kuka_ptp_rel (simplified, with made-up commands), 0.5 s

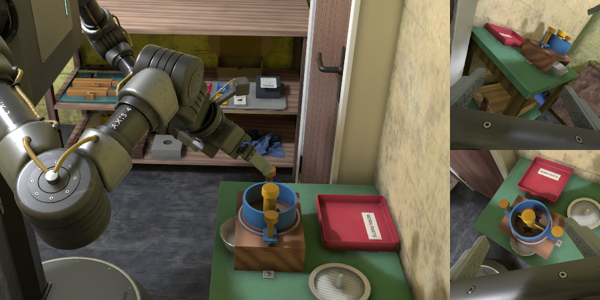R joints 59 50 -51 126 -74 -25 -71, 524 -208 250, 49 44 -75, 66 -75 0, 110. L joints 3 43 -53 103 9 12 -137, 443 145 61, 67 -74 -9, -71 -67 22, 110. Torso joints 705. Camera 525 -1077 793, -3 85 -52, 100 4 0

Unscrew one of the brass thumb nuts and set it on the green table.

R: PTP_REL {A1 16.92, A2 -5.63, A3 -17.32, A4 -5.94, A5 -9.46, A6 3.99, A7 20.70}
L: PTP_REL {A1 0.01, A2 -0.09, A3 -0.03, A4 -0.17, A5 0.00, A6 0.09, A7 -0.05}
SET_torso({t1 0.9})
